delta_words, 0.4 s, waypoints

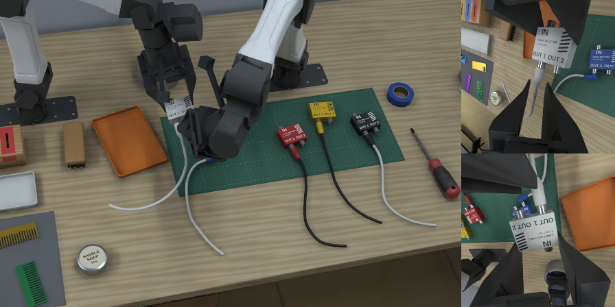R -17 1223 1022, 25 97 -5, -94 24 -24, 54. L 3 1211 950, -54 83 12, 83 50 27, 24. Camera 1374, 6 80 59, 100 -8 0

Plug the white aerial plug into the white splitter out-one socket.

R left 25 up 2 away 4 tipleft 1 close 10 L right 66 up 29 away 3 ccw 7
